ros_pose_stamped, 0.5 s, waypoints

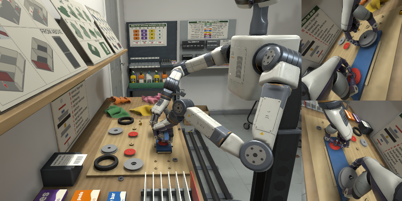R 472 -81 62, -8 -7 -99, 80 58 -11, 64, tips 15 7 124, 23 86 126, 7 87 125, -10 43 56, -22 42 51. L 478 70 36, 4 6 -100, -79 61 0, 10, tips 18 -29 107, 18 -63 108, 7 -45 63, -10 -43 56, -22 -42 51. Base. Camera 550 966 522, -2 -96 -29, -100 3 -2
right_pose: {position: {x: 0.4717, y: -0.0815, z: 0.0618}, orientation: {x: -0.454, y: -0.890, z: 0.050, w: 0.022}}
right_gripper: {position: 0.0645}
right_thumb: {thumb_x: 0.0152, thumb_y: 0.0072, thumb_z: 0.1242}
right_index: {index_x: 0.0232, index_y: 0.0864, index_z: 0.1256}
right_middle: {middle_x: 0.0067, middle_y: 0.0871, middle_z: 0.1254}
right_ring: {ring_x: -0.0103, ring_y: 0.0429, ring_z: 0.0557}
right_little: {little_x: -0.0222, little_y: 0.0418, little_z: 0.0511}
left_pose: {position: {x: 0.4780, y: 0.0698, z: 0.0361}, orientation: {x: -0.441, y: 0.897, z: 0.017, w: 0.031}}
left_gripper: {position: 0.0099}
left_thumb: {thumb_x: 0.0177, thumb_y: -0.0289, thumb_z: 0.1073}
left_index: {index_x: 0.0182, index_y: -0.0630, index_z: 0.1083}
left_middle: {middle_x: 0.0066, middle_y: -0.0447, middle_z: 0.0629}
left_ring: {ring_x: -0.0103, ring_y: -0.0427, ring_z: 0.0555}
left_little: {little_x: -0.0221, little_y: -0.0420, little_z: 0.0506}
base: {forward: 0.0000, left: 0.0000, turn_left: 0.000}

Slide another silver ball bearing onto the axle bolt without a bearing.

right_pose: {position: {x: 0.4681, y: -0.0834, z: 0.0603}, orientation: {x: -0.454, y: -0.890, z: 0.050, w: 0.022}}
right_gripper: {position: 0.0500}
right_thumb: {thumb_x: 0.0161, thumb_y: 0.0192, thumb_z: 0.1244}
right_index: {index_x: 0.0226, index_y: 0.0815, index_z: 0.1256}
right_middle: {middle_x: 0.0064, middle_y: 0.0796, middle_z: 0.1251}
right_ring: {ring_x: -0.0106, ring_y: 0.0423, ring_z: 0.0560}
right_little: {little_x: -0.0217, little_y: 0.0419, little_z: 0.0513}
left_pose: {position: {x: 0.4855, y: 0.0693, z: 0.0720}, orientation: {x: -0.441, y: 0.897, z: 0.017, w: 0.032}}
left_gripper: {position: 0.0199}
left_thumb: {thumb_x: 0.0165, thumb_y: -0.0228, thumb_z: 0.1070}
left_index: {index_x: 0.0171, index_y: -0.0715, index_z: 0.1072}
left_middle: {middle_x: 0.0066, middle_y: -0.0433, middle_z: 0.0733}
left_ring: {ring_x: -0.0103, ring_y: -0.0402, ring_z: 0.0625}
left_little: {little_x: -0.0213, little_y: -0.0406, little_z: 0.0563}
base: {forward: 0.0000, left: -0.0001, turn_left: 0.000}
